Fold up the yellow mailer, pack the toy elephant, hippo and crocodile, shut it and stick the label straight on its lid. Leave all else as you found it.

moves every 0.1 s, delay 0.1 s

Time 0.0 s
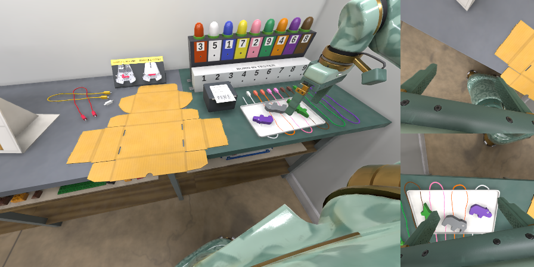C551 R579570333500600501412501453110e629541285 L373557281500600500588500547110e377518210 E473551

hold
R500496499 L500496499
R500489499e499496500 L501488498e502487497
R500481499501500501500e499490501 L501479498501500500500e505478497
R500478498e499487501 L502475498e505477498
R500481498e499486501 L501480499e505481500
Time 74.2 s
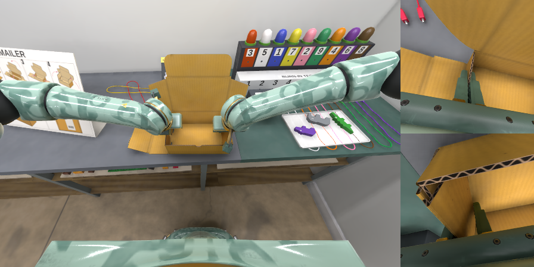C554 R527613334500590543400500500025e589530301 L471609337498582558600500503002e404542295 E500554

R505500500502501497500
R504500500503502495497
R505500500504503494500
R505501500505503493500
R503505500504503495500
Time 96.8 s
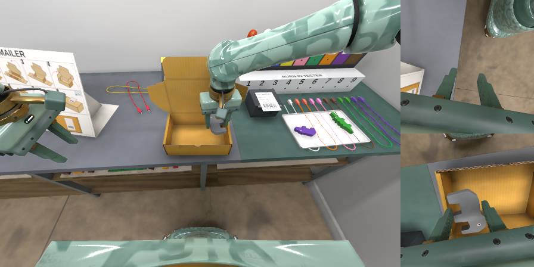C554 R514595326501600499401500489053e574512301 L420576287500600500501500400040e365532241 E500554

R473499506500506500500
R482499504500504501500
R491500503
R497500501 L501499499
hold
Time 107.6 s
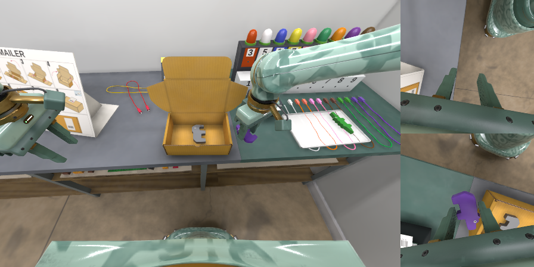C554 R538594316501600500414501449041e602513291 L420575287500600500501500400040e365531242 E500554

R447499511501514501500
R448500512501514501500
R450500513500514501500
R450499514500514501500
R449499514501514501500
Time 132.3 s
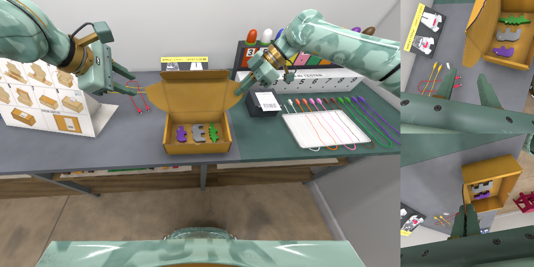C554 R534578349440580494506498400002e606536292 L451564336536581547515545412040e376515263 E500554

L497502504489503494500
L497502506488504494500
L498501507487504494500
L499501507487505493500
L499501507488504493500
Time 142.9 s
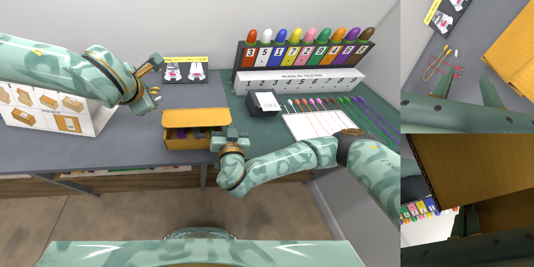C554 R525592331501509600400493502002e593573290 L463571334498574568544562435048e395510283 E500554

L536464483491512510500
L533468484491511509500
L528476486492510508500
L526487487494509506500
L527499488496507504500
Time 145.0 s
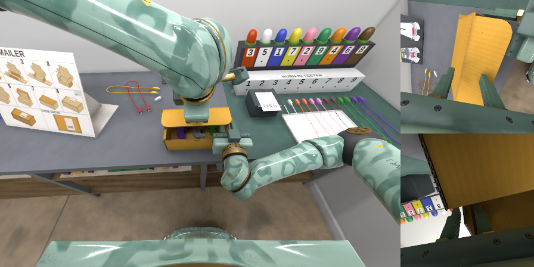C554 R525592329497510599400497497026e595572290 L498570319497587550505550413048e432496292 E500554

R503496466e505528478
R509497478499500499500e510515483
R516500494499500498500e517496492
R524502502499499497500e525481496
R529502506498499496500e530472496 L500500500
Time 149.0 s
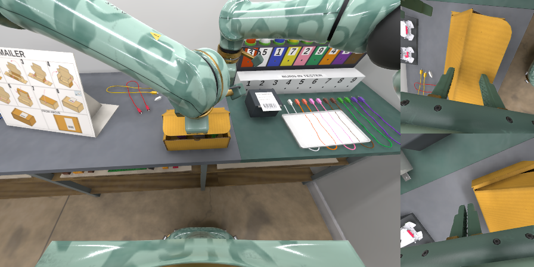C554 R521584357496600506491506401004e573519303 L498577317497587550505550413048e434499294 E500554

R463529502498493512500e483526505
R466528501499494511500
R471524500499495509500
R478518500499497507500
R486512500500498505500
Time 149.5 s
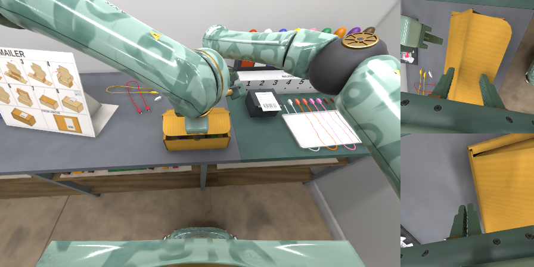C554 R503598358479598499504500400004e561533306 L498577317497587550505550413048e434499294 E500554

R493505500501499503500
hold
hold
R499503494500500500500
R498505489
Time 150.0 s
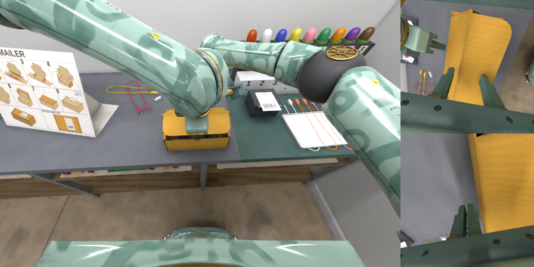C554 R499601358474597499506500400004e559536306 L498577317497587550505550413048e434499294 E500554

R498503490 L498504500
R500500494 L496507501
R500500497500499500500 L497510502
L499511502
L500509504
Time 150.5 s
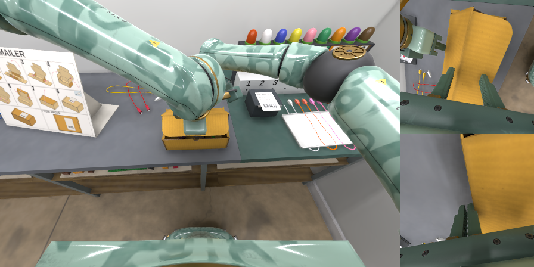C554 R498603355475597499506500400004e562536306 L497579317497587550505550413048e433501295 E500554

L499507508
L499508511
L499508512
L499507511
L500506510
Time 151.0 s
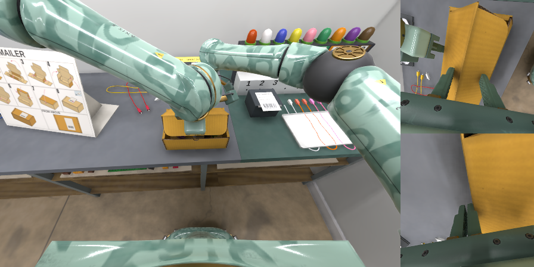C554 R498603355474597499506500400004e562536306 L497584321497587549505549413049e433505297 E500554

L500505508
L500504506
L499503504
hold
hold
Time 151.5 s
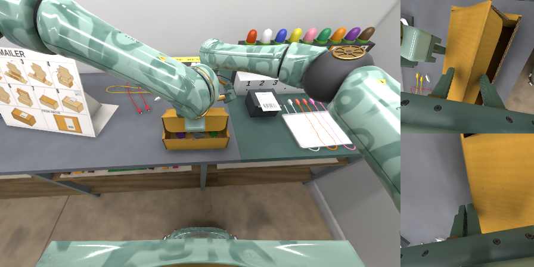C554 R498603355474597499506500400004e562536306 L496586324497587549505549413048e432508298 E500554

hold
L498507500
L497513498501502500500
L497516497
R499499499 L498515497500500500500
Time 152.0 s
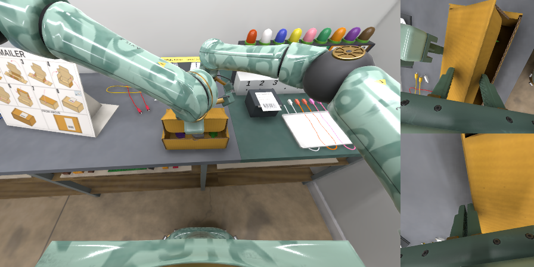C554 R498603355474597499506500400004e562536306 L496589324498587549504549413048e432510299 E500554

R499495504500501500500 L500510497495500500497
R499490509 L500505497490500500508
R503487510500501499500 L500502497487500499510
R510487507502501497500 L500502496486500499508
R520485502504501494500 L500503494485500500500
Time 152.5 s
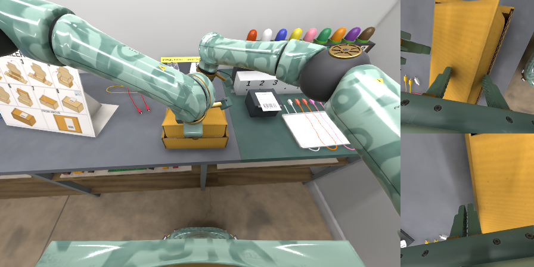C554 R499599358476597500505501400004e561534306 L496593322499593537504537407057e430513300 E500554

R530482499505501491500e519476498 L501505493484500500500
R538478498506501488500e523470495 L501506493484500499500
R543475496508501487500e527468493 L500506495485500499500
R544476492510501489500e536468488 L500507497486500500500
R543479489512501492500 L501507498488500500500
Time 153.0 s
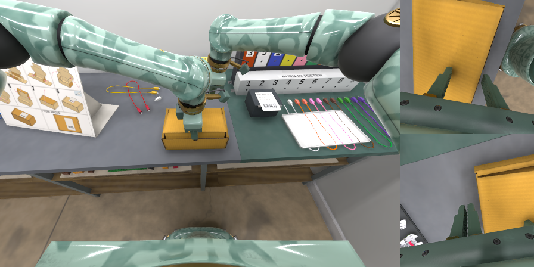C554 R515589358492599511504511401004e571522304 L496596320500599513504513401056e428518301 E500554

R539483486515501496500 L501507498490500499500
R536485483517500499500 L500506498492500499500
R535486480517500500500 L500505499495500500500
R533487480516500500500 L500504500497500500500
R528488482514500500500
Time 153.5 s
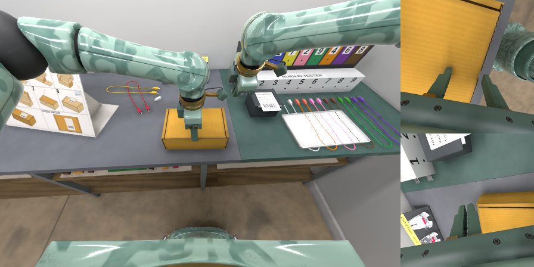C554 R536580350498592539504539408004e596511293 L496599319500600496504496400056e429523302 E500554

R523490486512500500500
R517493490509500500500
R512495492506500500500
R506497496
hold
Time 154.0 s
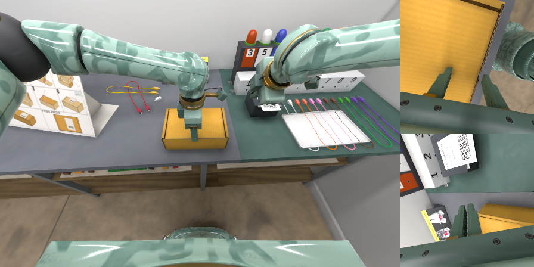C554 R547575343498582557504557418004e611510283 L496600319501600495504495400056e429524302 E500554

hold
hold
L500500499
hold
L500501499
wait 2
L500493499
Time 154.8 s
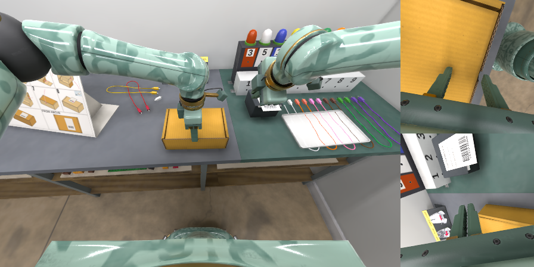C554 R547575343498582557504557418004e611510283 L496600319501600495504495400056e429524302 E500554

L499485499500500500460
L495478500500500500460
L489475502501500499460
L479478505503500497500
L470482507504499495500
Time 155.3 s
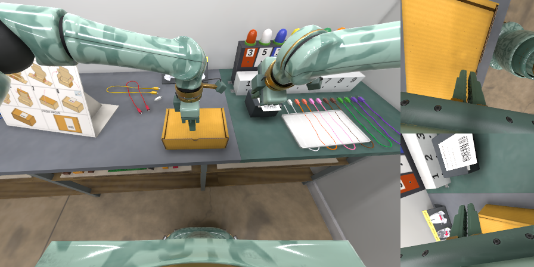C554 R547575343498582557504557418004e611510283 L493591320501600496504496400005e426519300 E500554

L462482509505499493500
L459481510506500493500
L462483509506500494500
L469486508504499495500
L477490506503500497500
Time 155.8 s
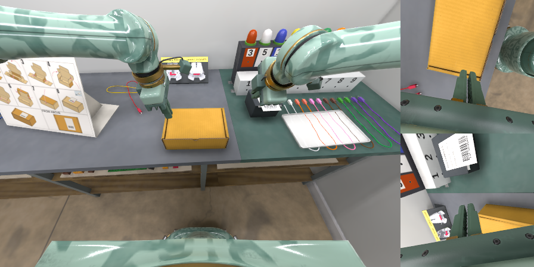C554 R547575343498582557504557418004e611510283 L474582324513599506505505400005e402518291 E500554

L483493504502500498500
L491496502
hold
L500499500501500500500
hold
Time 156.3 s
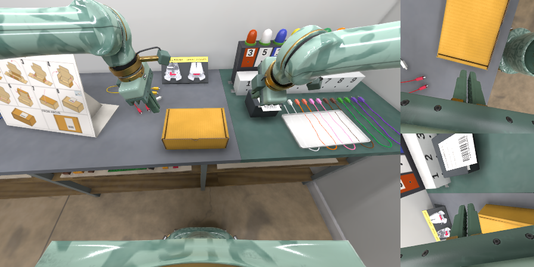C554 R547575343498582557504557418004e611510283 L466578326517598509506508400005e394519286 E500554

L500499499500500500500
hold
hold
L500500500 B499500498
B491502489
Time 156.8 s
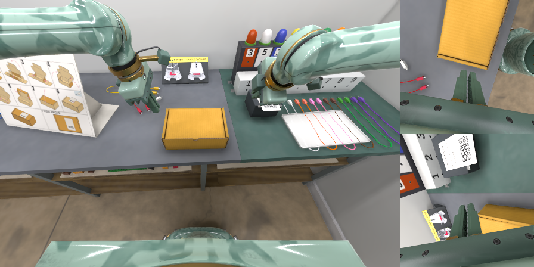C554 R547575343498582557504557418004e611510283 L466578326517598509506508401005e394519285 E500554

B479506473
B470509461
B470510460
B479506473
hold
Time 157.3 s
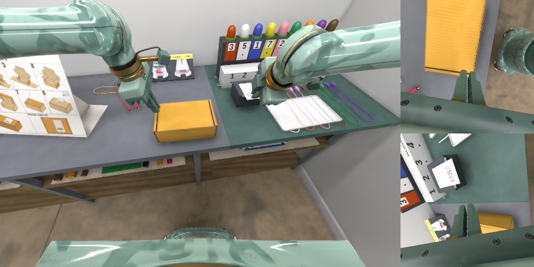C554 R547574343498582557504558418004e611510284 L466578327517598510506509401005e394519287 E500554

L500502503
hold
hold
hold
hold
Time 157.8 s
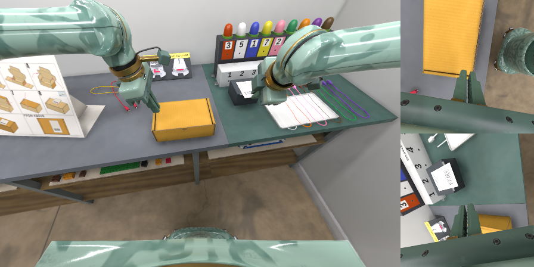C554 R547575343498582557504557418004e611510283 L466578326517598509506509401005e394519286 E500554

hold
R502502503503499500522
R505504506506498501500 L500499499
R508507509508498501500
R510509513511497502500
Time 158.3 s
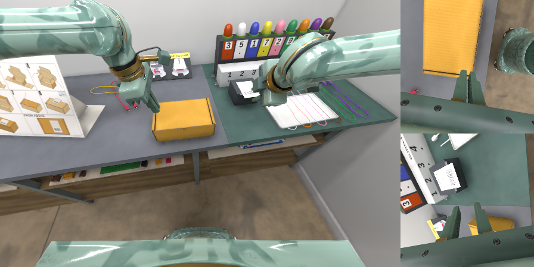C554 R549576345496579562505562422026e613512282 L466578326517598509506508401005e394519286 E500554

R512511516514496502500
R513513517516496502500
R513513518517496503500
R513513518517495503500
R513511515515496502500
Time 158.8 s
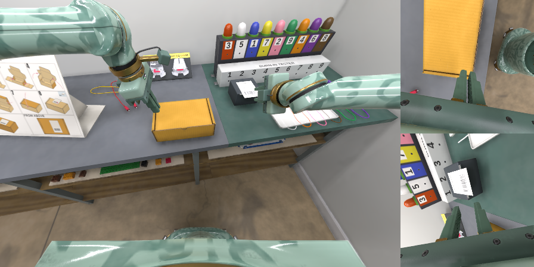C554 R556583354489559580507581442026e621526279 L466578326517598509506508401005e394519285 E500554

R511509512513497502500
R507507509510497501500
R505504506507498501500
hold
R501500500
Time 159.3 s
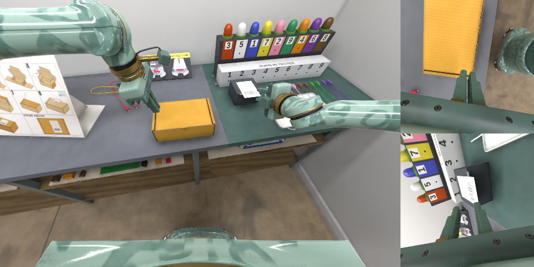C554 R560588360483543589508590458026e625537275 L466578326517598509506508401005e394519285 E500554

hold
hold
R500504503503500500508
R500509506505500501500
R500514509507500501500e495515506
R500517511509501502500e493519507
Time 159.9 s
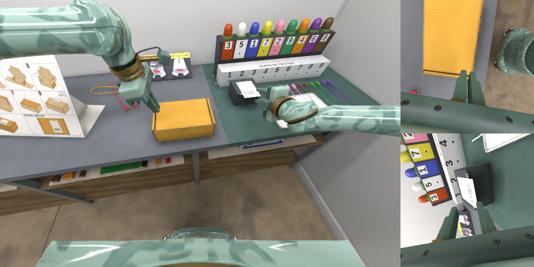C554 R561590362483538591507593463034e625540275 L466578326517598509506508401005e394519286 E500554

R499516512509501502500e492520507
R499512512508500502500
R498509513
R498506515
R497504514
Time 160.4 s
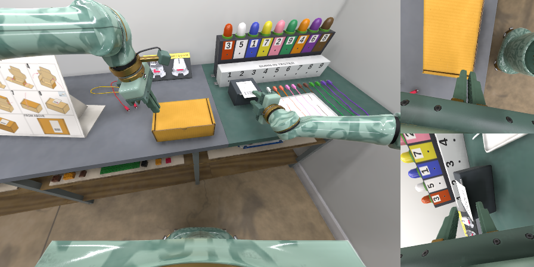C554 R560598369482526595504597474034e620549279 L466578326517598509506508401005e394519286 E500554

R498502512500500500466
R499499507
R500497502
R500501500
R500500500
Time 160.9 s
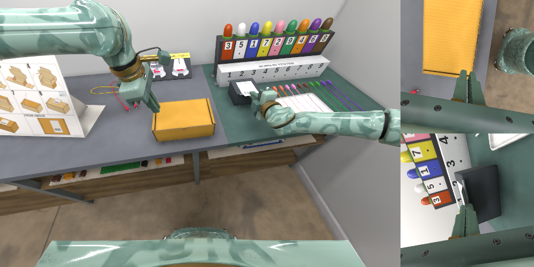C554 R559598373483525595504597475000e618549282 L466579326517598509506508401005e394519286 E500554

hold
hold
R500492501
R499484502
R499474502e503484500
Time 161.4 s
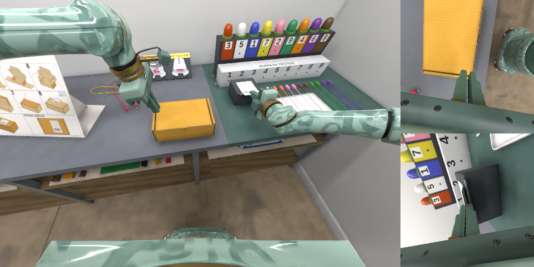C554 R559595373483526595504597474000e618548282 L466578326517598509506508401005e394519286 E500554

R500471500e504481499
R501467497e507479495
R500466493500500499500
R496472490
R490482488
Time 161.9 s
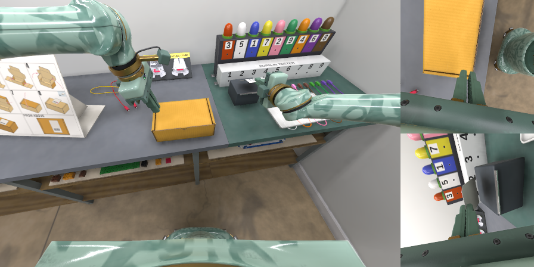C554 R559579372483526595505596474000e621538280 L466578326517598509506508401005e394519285 E500554

R480492487
R470496485
R461499482500501500500
R455499479e476506523
R453499478e471506525
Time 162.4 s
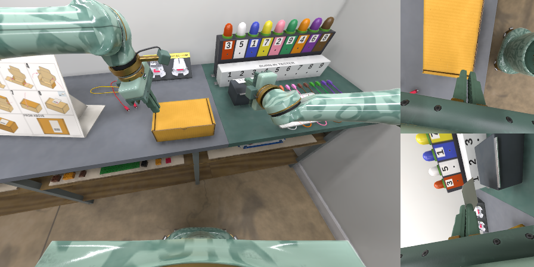C554 R544576363484527595505596474000e617538284 L466578326517598509506508401005e394519285 E500554

R452499478e467509525
R453500478e463513524
R451499477501501501500e459515523
R452499478e456517521
R452498478e454518517 L500500501
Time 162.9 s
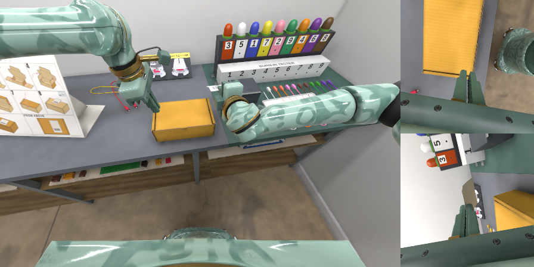C554 R518576352484526595504597475000e598544297 L466578326517598509506508401005e394519286 E500554

R455499480e455518513 L498500507500499501500
R458499480500501500500e456518509 L497501516499498502500
R465501483e462517505 L494503526499497503500
R472503486e470514502 L493503534498495503500
R483511490 L494504537498495504500
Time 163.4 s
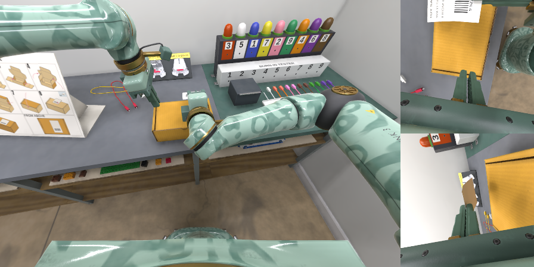C554 R495576342486526595504597474000e575554303 L464580335513599508509507401005e397519288 E500554

R492519493 L496504537499495504500
R498523494 L506506530499496504500
R500522494 L517508522498498505500
R501521494e499509498 L530509516498499506500
R502520494e499508498 L538512512499500506500
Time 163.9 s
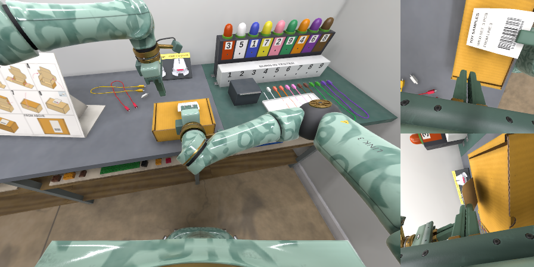C554 R492587338485526596504597475000e569562302 L467583352505600504515503401005e412521297 E500554

R501517494e499509497 L538516508499500504500
R501514495e499508497 L532517506
R500509496 L524516503
L516512502
L509506500
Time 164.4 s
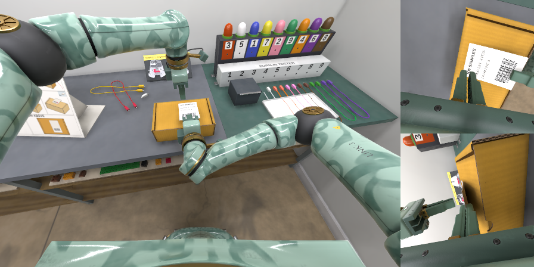C554 R492595336485526596504597475000e568565300 L484591356500600502515502401005e433526303 E500554

hold
hold
R500499500
L500499500
hold
R500499500 L502503498
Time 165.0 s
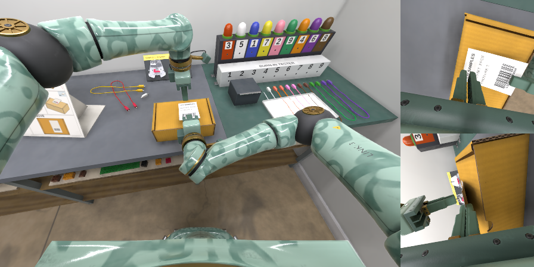C554 R492595336485526595504597475000e568565300 L485592356500600502515502401005e435527303 E500554

R500499501500502500500 L505510496
R500500502 L506514496
L505513497
L503511498
L501511498
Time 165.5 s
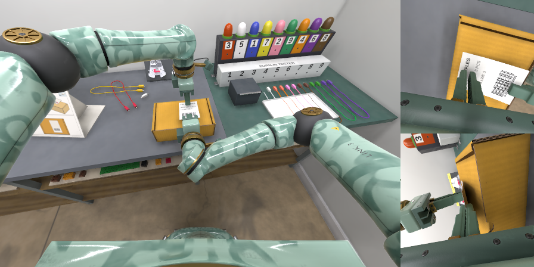C554 R492595336487526596504597474000e567566300 L487598355500600502515502401005e436530304 E500554

L500508499
hold
hold
hold
R500498499500500500511
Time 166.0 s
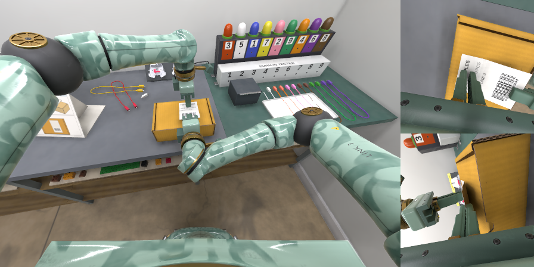C554 R492595337487526596504597474000e567566300 L488600355500600502515502401005e436532304 E500554

R500497498
R500496494
R501495488 L499503500
R502495485 L499497501
R504495487 L499491498500500500523
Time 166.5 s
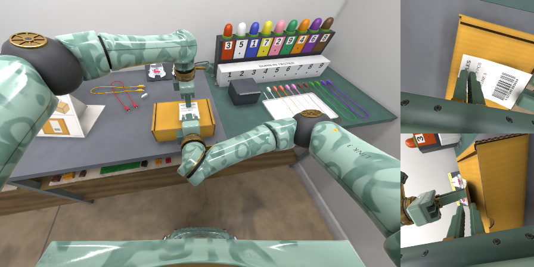C554 R493593333487526596504597474011e568567300 L488600354500600502515502401005e436532304 E500554

R509495491498500500500e508500499 L500488490
R514495495497500500500 L502491482
R521494500496499499500 L504495475e489486497
R528494505493499499529 L504497473
R533493509489499498500 L503499477499500500500
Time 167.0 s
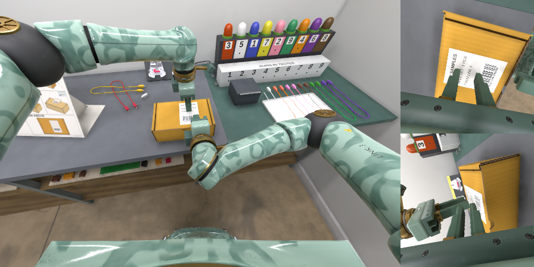C554 R501590330486532594505595469011e574567299 L489596346500600503515503401028e432527303 E500554

R534492512486500497500e538467499 L502502484498500500500
R534491515485500497500e538463496 L501507492497500500500
R534491516485500498500e538466492 L500511497496500500500
R532492515487500498500 L500512499
R526493512489500498500 L501509499
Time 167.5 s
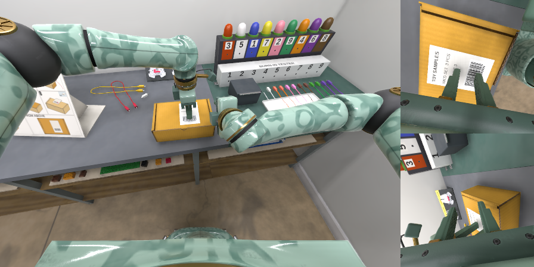C554 R519586338487555582508583446040e595550298 L489599340500600498515498401028e430526303 E500554

R519494508492500499500 L500505499
R513496506495500499500 L500505499501500500500
R507498504497500499500 L500505499505500500500
L500505499509500501500
L500504499506501501500
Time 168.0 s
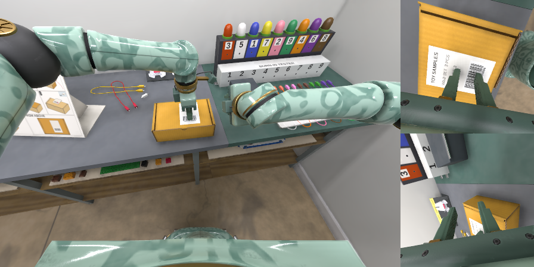C554 R527584342488564576510577436040e604544294 L490600341500600505515505401028e430527303 E500554

hold
L500505499500500500500
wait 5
R499500500
hold
hold
